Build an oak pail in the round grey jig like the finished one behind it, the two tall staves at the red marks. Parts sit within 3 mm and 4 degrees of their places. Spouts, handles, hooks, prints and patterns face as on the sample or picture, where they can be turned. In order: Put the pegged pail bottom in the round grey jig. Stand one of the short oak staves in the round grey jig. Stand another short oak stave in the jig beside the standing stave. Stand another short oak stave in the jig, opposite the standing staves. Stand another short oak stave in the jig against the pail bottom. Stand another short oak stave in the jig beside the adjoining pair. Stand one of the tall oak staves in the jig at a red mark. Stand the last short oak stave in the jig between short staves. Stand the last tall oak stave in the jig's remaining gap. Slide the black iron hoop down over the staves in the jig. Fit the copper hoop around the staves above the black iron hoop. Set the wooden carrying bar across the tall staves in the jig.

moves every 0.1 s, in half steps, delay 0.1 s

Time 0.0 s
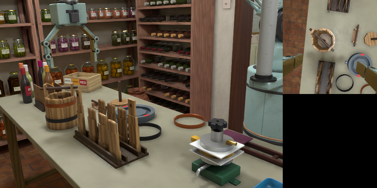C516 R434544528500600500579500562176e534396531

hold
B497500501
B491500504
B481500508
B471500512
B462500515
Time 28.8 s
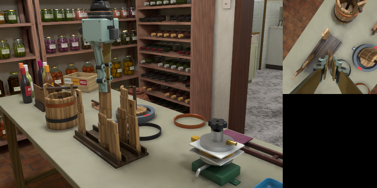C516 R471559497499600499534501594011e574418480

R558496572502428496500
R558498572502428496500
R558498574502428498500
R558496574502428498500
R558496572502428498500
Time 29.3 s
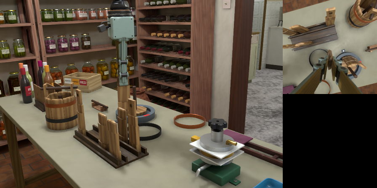C516 R487559516499600499468500595011e583409491

R558496570502430498500
R556498569502430498500
R556498571500430498500
R556500569500432498500
R552514565502436498500
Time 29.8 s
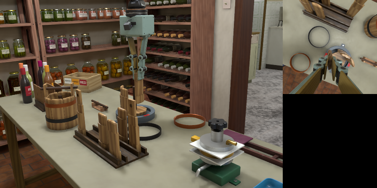C516 R502558535499600499416499554011e592404502

R547536559502442498500
R534548545502456498500
R516544524502476498500
R505528507
hold
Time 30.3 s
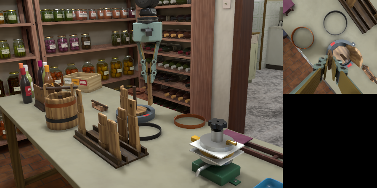C516 R512566549500600499401500512011e594406511

hold
hold
R500500500
R496506500
R490516501
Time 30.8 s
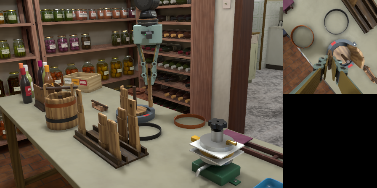C516 R512568549500600500401500512011e593406511

R484526501
R484534501
R488532501502500502500
R494528501502498504500
R498520500
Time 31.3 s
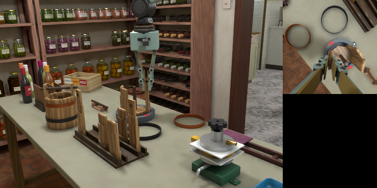C516 R509575549500600500401500512011e589412512

R500514500
R498506500500500502523
hold
hold
hold
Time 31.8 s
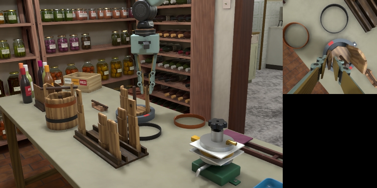C516 R509578549499600500401499511030e588413512

hold
hold
R500496500
R500484500
R500462500
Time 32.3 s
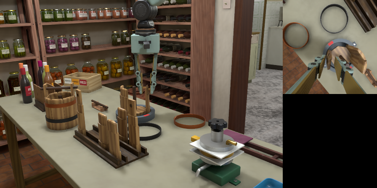C516 R509577549498600500401498511034e588412512

R500436500
R495422489500498500500
R485422466500492500500
R472440437500484498500
R456464410500478498500
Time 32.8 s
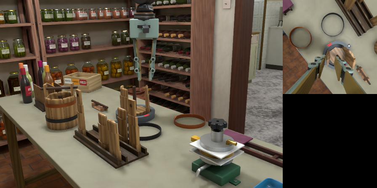C516 R507560544497600500400497507034e594404508

R447488395500474498500
R446500387500472498500
R446500387498470498500
R448500389498470500500
R448500389498472500500
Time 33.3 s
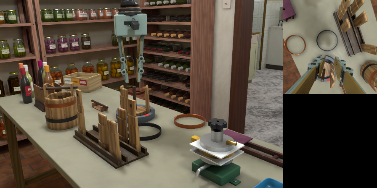C516 R493557516500600501402500482034e588404491

R448498387498472500500
R446500389498472500500
R448500389498472502500
R448502389496472502500
R448506389496472502500
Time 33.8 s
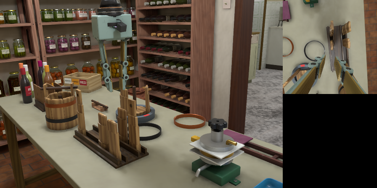C516 R479556486501600501410501457034e579410474

R453520401498476502500
R463540422498480502500
R476548450498486502500
R488544477
R497528494
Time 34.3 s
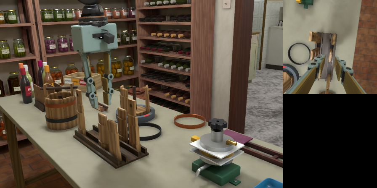C516 R469564465501600501419502441034e571420462

hold
hold
R502498502
hold
hold
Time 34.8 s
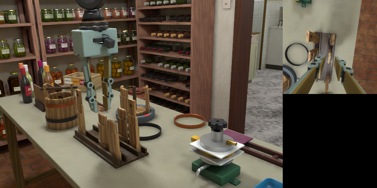C516 R469567465500600500419500441034e570421462

hold
R500500502
hold
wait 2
R500514500500496500500
R502528500500494500500
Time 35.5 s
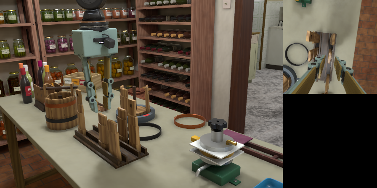C516 R469567465500600500419500441034e570421462

R502546500500496500500
R500552500
R500546500
R500528500500498500466
R502508500
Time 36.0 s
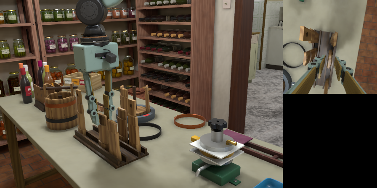C516 R469578465501600500421501439034e566426462

R500504500500500502500
hold
hold
hold
R500496500
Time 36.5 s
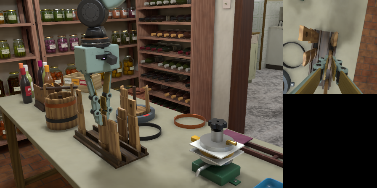C516 R469579465500600500421500438011e566427462

R500486500
R500470500
R500442500
R500414500
R503392506500504498500
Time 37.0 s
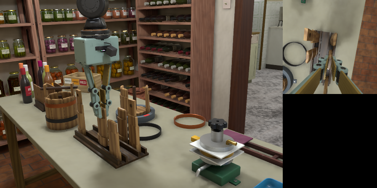C516 R469570465499600500421499439011e569423462

R504382518500512498500
R510386543498528498500
R518398568498544498500
R524424593498558498500
R528444607500568498500
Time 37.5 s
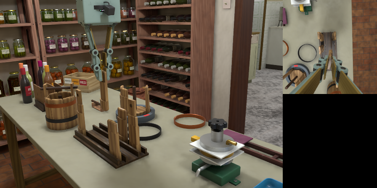C516 R472541476499600500408499460011e579409466

R531464617500576498500
R533476620500578498500
R533486624502578498500
R531492623502578498500
R531494623502580498500
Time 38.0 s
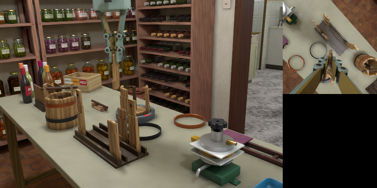C516 R481533507499600499405500530011e587403483

R531496623502580498500
R533496624502580498500
R533500624502578498500
R533508622502578498500
R531520619504578498500
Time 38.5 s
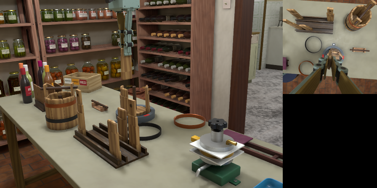C516 R489533541500600498450501587011e591404500

R530540613504574498500
R527560603504566500500
R519588578504550500500
R511606551504534500500
R506610525504516500500
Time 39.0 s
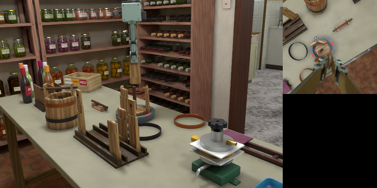C516 R496548567500600498508502600011e591412517

R501596506
R498568498
R498542496
R500518496
hold
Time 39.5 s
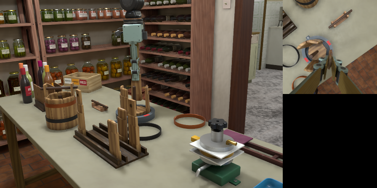C516 R497568569500600500512500599011e585421521

hold
R498498500
hold
hold
R501508494
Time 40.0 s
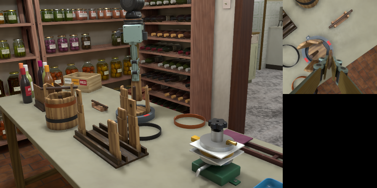C516 R497568569500600500511500599011e585421521

R501516490
R499526486
R499530484
R501530488
R501524494
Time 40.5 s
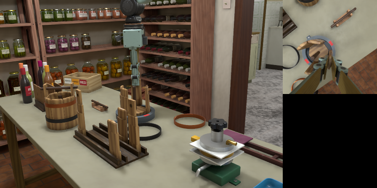C516 R496574566500600500511500599011e584423521

R500518498
R500516500498502500500
R500510500
R500506500498500500523
hold
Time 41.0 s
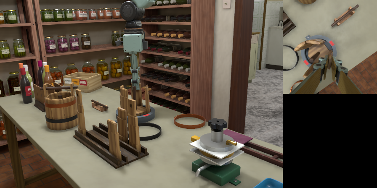C516 R496578565500600499512501599011e582426521

hold
hold
hold
hold
R500498500
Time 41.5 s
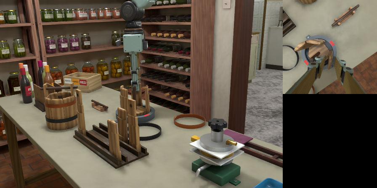C516 R497578565500600499512501599034e582426521

R500488500
R500472500
R500444500
R499426494500502500500
R497428468500508500500
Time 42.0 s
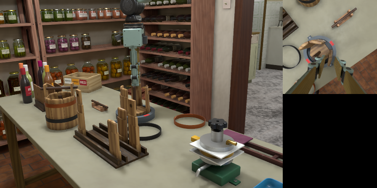C516 R496570565500600499512501599034e584422520

R492446435500516500500
R487474404500526498500
R483496384500532498500
R481510376500532498500
R483510374500532498500
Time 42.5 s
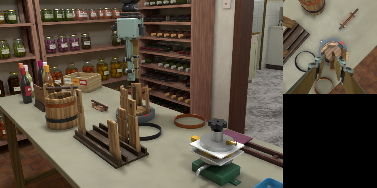C516 R493561543500600500533500595034e586412508

R483510376498534500500
R483514376498534500500
R483512376498532500500
R483510376498532500500
R485510378496532500500
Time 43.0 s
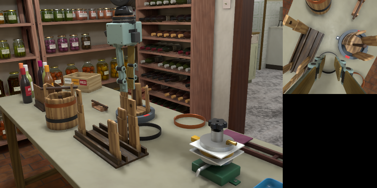C516 R489564509500600501560499580034e582410489

R485510380496532500500
R484510390498530500500
R486508406498524502500
R490506435496516502500
R494504461496510500500
